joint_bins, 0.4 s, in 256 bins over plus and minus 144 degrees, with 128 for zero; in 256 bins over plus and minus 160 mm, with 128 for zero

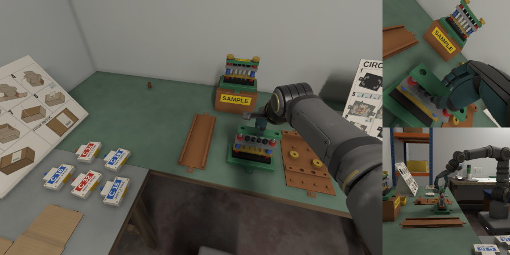R joints -37 -9 -25 108 -14 44 18, 469 66 943, -1 1 -100, 100 0 -1, 23, tips 13 21 104, 17 56 105, 3 57 105. Torso joints 368. Base. Camera 20 178 1345, 71 17 -69, 23 -97 0

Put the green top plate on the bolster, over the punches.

128 128 128 131 128 125 128 25 128 128 128 128 128 128 128 128 128 128 128 128 128
